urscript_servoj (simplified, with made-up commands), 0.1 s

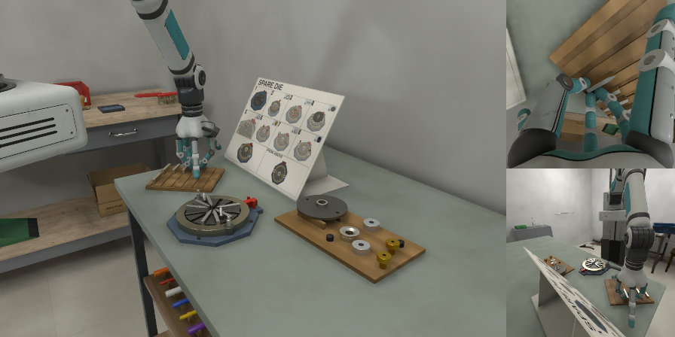R joints -16 66 74 0 39 -98, 665 179 30, 0 0 -100, -40 92 0, 14, tips 0 -15 146, 110 -35 132, 9 12 146, -9 12 147, -113 -37 129. Torso joints 856. Base. Camera -108 -552 433, 76 53 -37, 56 -83 -3
servoj([-0.2863, 1.1592, 1.2894, 0.0031, 0.6865, -1.7018])
rq_move(232)
set_thumb([0.000, -0.015, 0.146])
set_index([0.110, -0.035, 0.132])
set_middle([0.009, 0.012, 0.146])
set_ring([-0.009, 0.012, 0.147])
set_little([-0.113, -0.037, 0.129])
set_torso([0.856])
set_base([0.000, 0.000, 0.0000])

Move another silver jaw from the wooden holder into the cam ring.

servoj([-0.2872, 1.1594, 1.2903, 0.0029, 0.6849, -1.7011])
rq_move(234)
set_thumb([0.000, -0.013, 0.146])
set_index([0.113, -0.036, 0.129])
set_middle([0.008, 0.011, 0.146])
set_ring([-0.007, 0.010, 0.146])
